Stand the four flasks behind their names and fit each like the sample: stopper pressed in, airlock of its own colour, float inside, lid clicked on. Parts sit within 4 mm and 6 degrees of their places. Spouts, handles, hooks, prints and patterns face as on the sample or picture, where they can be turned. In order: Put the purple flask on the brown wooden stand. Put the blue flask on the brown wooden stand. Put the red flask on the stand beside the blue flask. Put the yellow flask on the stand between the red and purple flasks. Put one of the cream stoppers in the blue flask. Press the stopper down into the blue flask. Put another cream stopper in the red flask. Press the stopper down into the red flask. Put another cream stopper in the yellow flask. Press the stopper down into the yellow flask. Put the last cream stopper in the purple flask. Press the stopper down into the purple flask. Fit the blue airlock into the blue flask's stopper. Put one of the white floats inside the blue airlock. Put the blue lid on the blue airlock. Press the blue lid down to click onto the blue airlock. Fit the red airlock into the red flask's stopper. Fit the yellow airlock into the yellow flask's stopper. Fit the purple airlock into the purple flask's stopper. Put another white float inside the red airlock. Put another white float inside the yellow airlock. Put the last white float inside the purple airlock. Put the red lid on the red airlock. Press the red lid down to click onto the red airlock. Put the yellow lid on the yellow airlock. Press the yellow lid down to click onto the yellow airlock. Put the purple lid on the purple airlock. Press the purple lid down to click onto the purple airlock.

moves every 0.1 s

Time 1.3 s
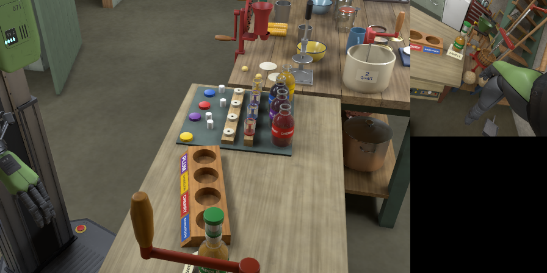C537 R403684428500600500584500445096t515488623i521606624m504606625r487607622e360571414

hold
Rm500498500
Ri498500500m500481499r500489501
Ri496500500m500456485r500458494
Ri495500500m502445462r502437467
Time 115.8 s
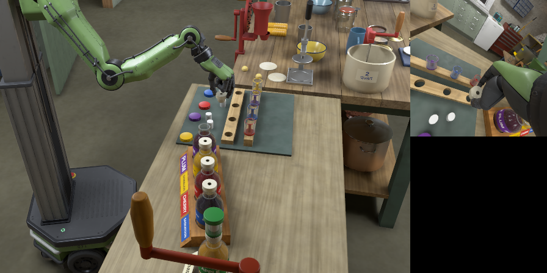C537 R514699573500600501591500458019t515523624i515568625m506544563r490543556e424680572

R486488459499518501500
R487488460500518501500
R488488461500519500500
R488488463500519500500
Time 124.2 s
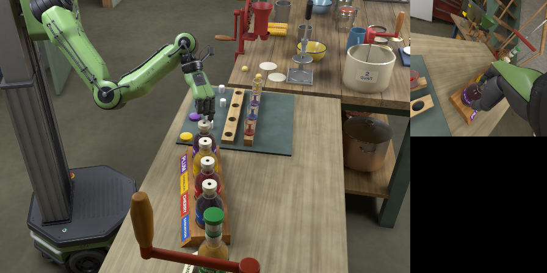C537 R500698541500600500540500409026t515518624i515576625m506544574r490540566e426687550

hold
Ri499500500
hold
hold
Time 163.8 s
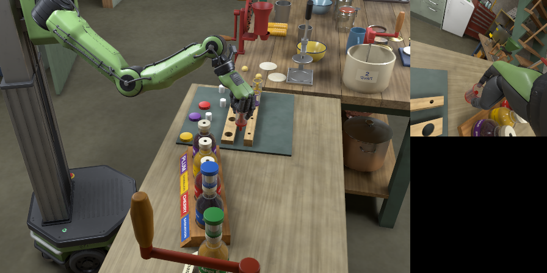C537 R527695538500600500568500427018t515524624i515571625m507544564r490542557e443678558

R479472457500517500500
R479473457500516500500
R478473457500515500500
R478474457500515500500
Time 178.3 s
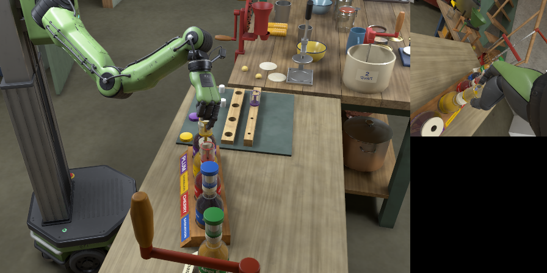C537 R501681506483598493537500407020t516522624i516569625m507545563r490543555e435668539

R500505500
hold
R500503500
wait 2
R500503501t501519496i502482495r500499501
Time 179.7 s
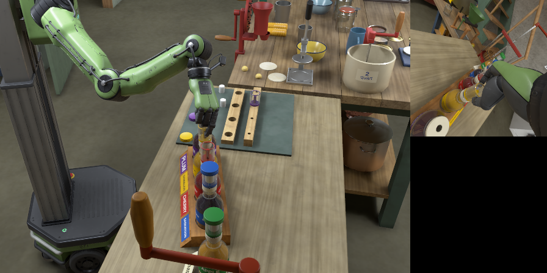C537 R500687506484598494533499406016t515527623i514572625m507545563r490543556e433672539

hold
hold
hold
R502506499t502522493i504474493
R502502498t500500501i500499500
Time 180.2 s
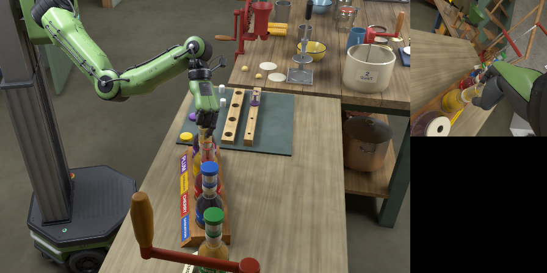C537 R500688506484598494533499406017t515526623i514571625m507545563r490543555e433672539

R502501498501499501500t500499500i500502500
R501500498t500499499i500503500
Rt500499499i500504500
R500496500t500491500i500508500m500499503r500499502
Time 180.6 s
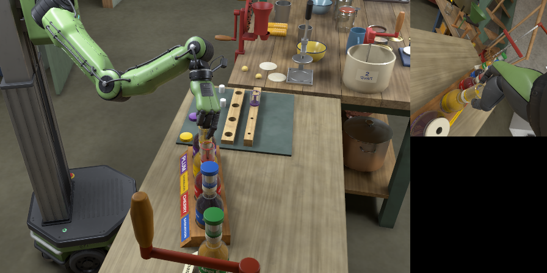C537 R500688506483598494534500406023t514522623i514575625m507545563r490543556e433671539

R500484500500498500500t501490500i501505500m500499506r500499505
R502472503500495500500t501492501r500499506
R508472517500490499500t501497501m500500506r500499505
R514481532500486499500t500500501m499500506r500499505
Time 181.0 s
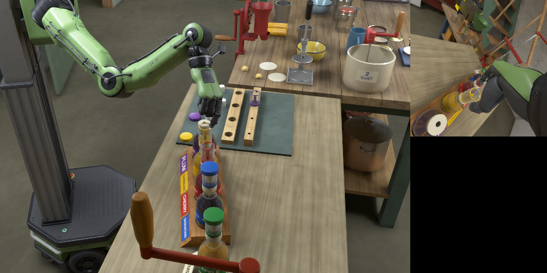C537 R503678510485599493544500410034t515513624i515580625m507544570r490542562e435668540

R519496543501484498500r500498504
R521508546501484498500
R521514547501483498500m500500501
R522515548502482498500r500500501
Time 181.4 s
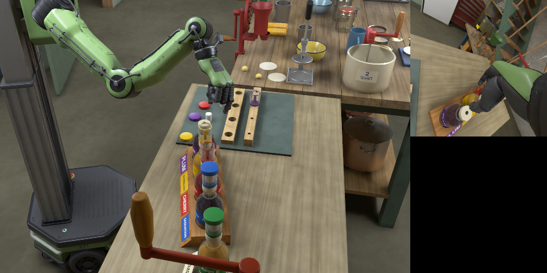C537 R511681529489599491564500423033t515514625i515580625m506543574r490540565e439674548

R522515549502482498500
R523515549502482498500
R523514548502482498500
R522514548502483499500
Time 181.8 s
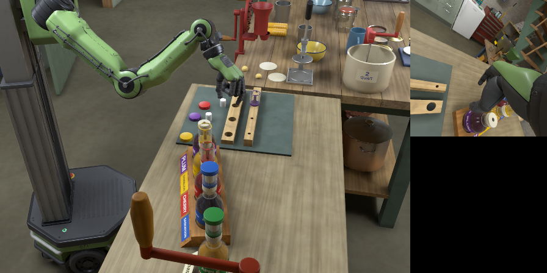C537 R520688550494599491582500443033t515514625i515580625m506543574r490540566e442680560

R522514548503483499500
R523515549502483499500
R523515548502484498500
R522515548502484498500
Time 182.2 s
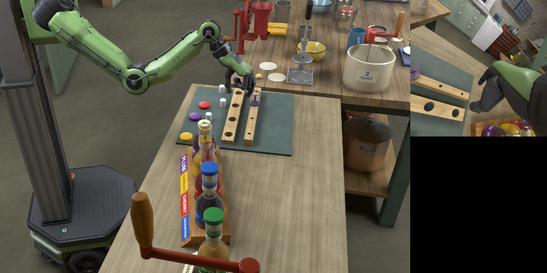C537 R529694570498600493594500465033t515514625i515580625m506543574r490540566e445684572

R522515548503485499500
R522514548503486499500
R522514548503486499500
R522515548502487499500
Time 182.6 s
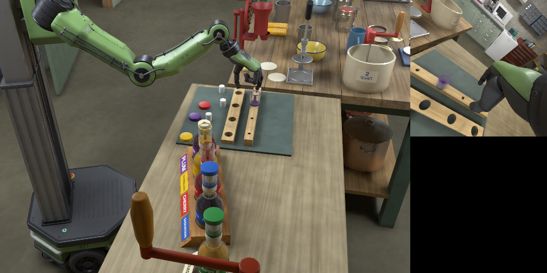C537 R538700590499600497599500485033t515514625i515580625m506543574r490540566e448683585

R522514548503488499500
R521515546503489500500
R516518536502492500500
R511520524501495499500
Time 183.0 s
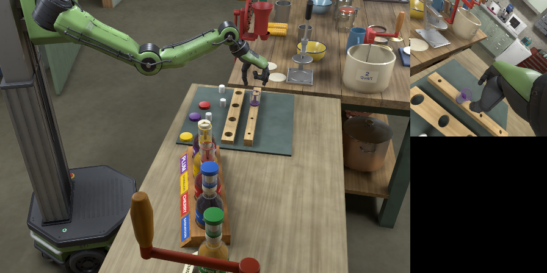C537 R546707607499600500600501499033t515514625i515580625m506543574r490540566e452678596

R505516511
R501508504
R500504500500500500500
hold
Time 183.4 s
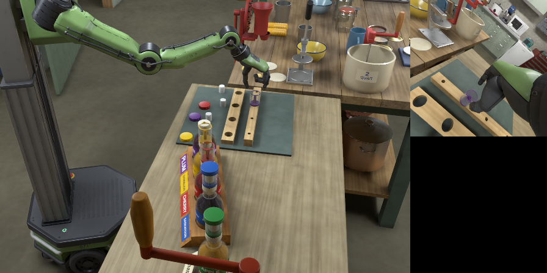C537 R547711609500600500600500501033t515514625i515580625m506543574r490540566e452678598

R500500500
hold
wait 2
R500509499t500502500i500499501
R500519499t500507499i500494500m500500499r500500499
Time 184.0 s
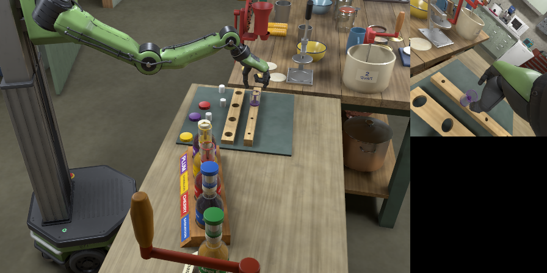C537 R547712609500600500600500501032t515514625i515580625m506543574r490540566e452678597

R500523499t500502500i500499500m501500500r499500500
R500519500t500507499i500494499m500500499r500500499
R500513501t500502500i500497500m500500501r500500501
R500507501t500504500i500496500
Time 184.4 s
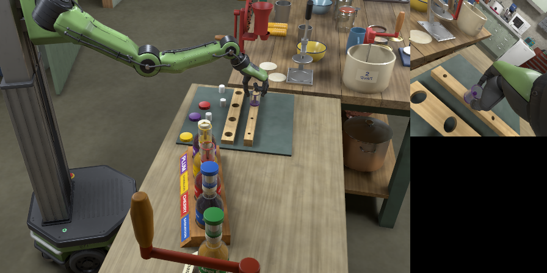C537 R547720609500600500600500501023t515520624i515574625m506543573r490540566e451680597

R500503500t500503501i500497501
Ri500496500
Rt500504500i500495500
Rt500503499i500497499r500500499
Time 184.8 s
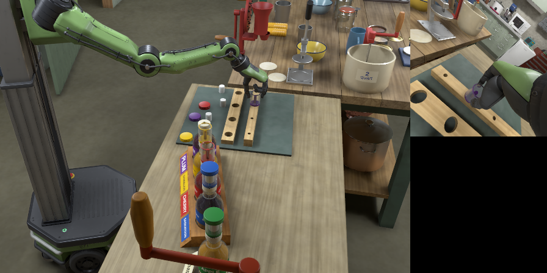C537 R547721609500600500600500501021t515522625i515572626m506543574r490540567e451680597

Rt501508498i501492498m500500498r500500498
Rt501513497i502487497m500500497r500500497
R500499500t501515497i502486497m500500497r500500497
R500494500i501486497m500500497r500500497
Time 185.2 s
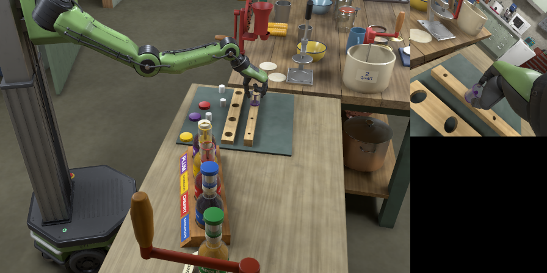C537 R547721609500600500600500501018t515523624i516570625m506543572r490540564e451680597

R500489500m500500497r500500497
R500491500m500500497r500500497
Rm500500497r500500497
hold
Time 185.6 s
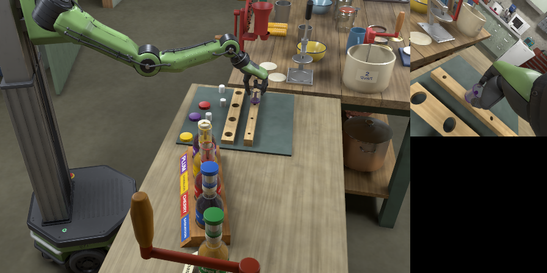C537 R547718609500600500600500501018t515524624i515570625m506543568r490540560e451680597

Rm500500497r500501497
hold
R499497500m500500497e499498500
R499491500m500501498r500501499e499492500
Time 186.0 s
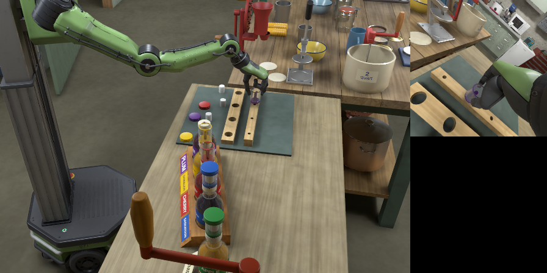C537 R547718609500600500600500501018t515524624i515570625m506543565r490541557e451679597

R500485500e500485500
R500480500e500481500
R500475501e500479500
R500474500e500478500
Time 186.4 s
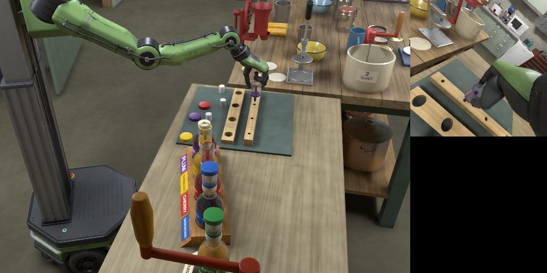C537 R547709609500600500600500501019t515524624i515570625m506544563r490542556e451672597

R500476500e500478500
R500479500e500479500
R500479500e500480500
R500480501e500481500
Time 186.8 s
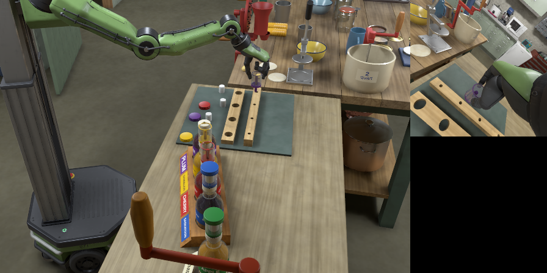C537 R547700609500600500600500501019t515524624i515570625m506544563r490542556e451663597

R500481501e500481500
R500482500e499481500
R500481500e500480500
R500480500e500480500
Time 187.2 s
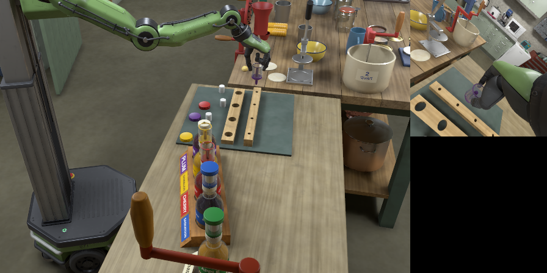C537 R547692609500600500600500501019t515524624i515570625m506544563r490542556e451655597

R500480500e500481500
R500482500e499482500
R500482500t500514497m500501499r500501499e499482500
R499481500e499481500
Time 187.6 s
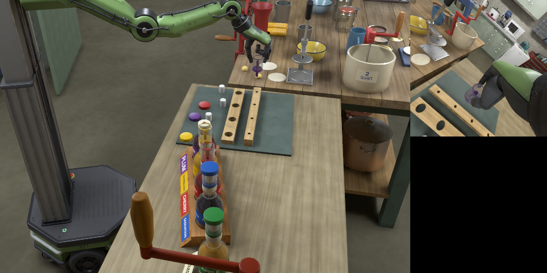C537 R547684609500600500600500501019t515524624i515570625m506545563r490542556e451647597

R500479500e500479500
R500480500e500479500
R500482500e500480500
R500486500e499481500
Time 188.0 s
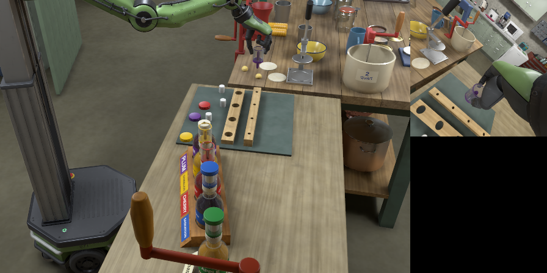C537 R547675609500600500600500501019t515524624i515570625m506545563r490543555e451638597

R500491500e499487500
hold
hold
hold
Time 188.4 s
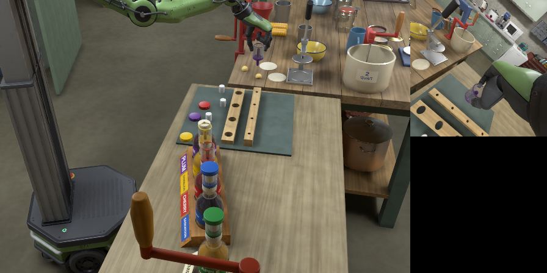C537 R547673609500600500600500501019t515524624i515570625m506545563r490543555e451635597

hold
hold
R499485500
R498472498500501500500
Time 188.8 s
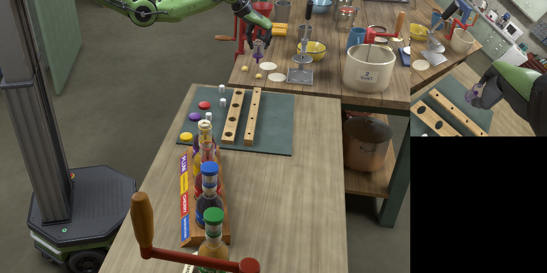C537 R547669609500600500600500501019t515524624i515570625m506545563r490543555e451634597

R492473486500504500500
R483485472500508500500
R476496462500512500500
R473502456500514500500
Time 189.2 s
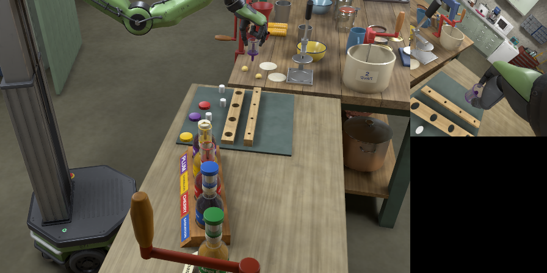C537 R539664596500600500599500487019t515524624i515570625m506545562r490543555e448639591

R472506454500516501500
R472506455500517501500
R473505456500517500500
R473505456500517500500
